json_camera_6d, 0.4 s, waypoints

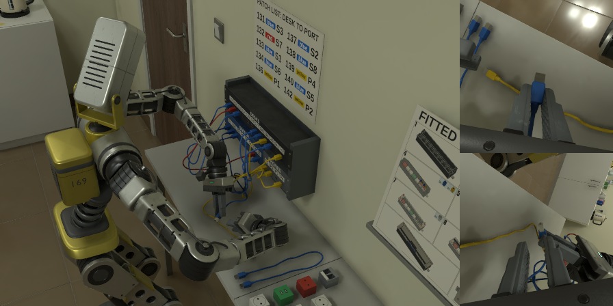R 11 231 1643, -60 1 80, -60 -67 -44, 19. L -32 200 1726, 7 100 3, -63 2 78, 14. Base. Camera 1245, 0 -82 -57
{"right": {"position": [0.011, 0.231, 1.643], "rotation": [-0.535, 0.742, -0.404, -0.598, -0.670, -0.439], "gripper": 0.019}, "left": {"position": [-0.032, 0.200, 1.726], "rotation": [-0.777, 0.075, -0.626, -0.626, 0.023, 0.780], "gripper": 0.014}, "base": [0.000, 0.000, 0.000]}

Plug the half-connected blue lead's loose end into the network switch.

{"right": {"position": [0.016, 0.229, 1.636], "rotation": [-0.583, 0.722, -0.372, -0.589, -0.691, -0.419], "gripper": 0.019}, "left": {"position": [-0.039, 0.197, 1.727], "rotation": [-0.813, 0.038, -0.581, -0.583, -0.027, 0.812], "gripper": 0.000}, "base": [0.000, 0.000, 0.000]}
